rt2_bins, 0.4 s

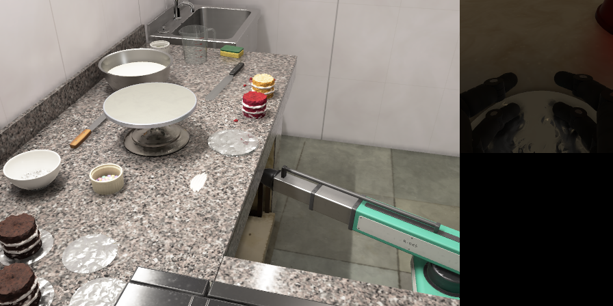R 971 -270 475, 88 -1 -47, -1 -100 0, 37, tips 18 -26 146, 18 26 147, -18 25 146, -18 -27 146. Camera 473 1172 1632, 21 -81 -55, -97 -25 0

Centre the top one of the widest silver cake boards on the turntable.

0 138 126 133 127 123 128 180 128 128 128 128 128 128 128 130 129 128 127 128
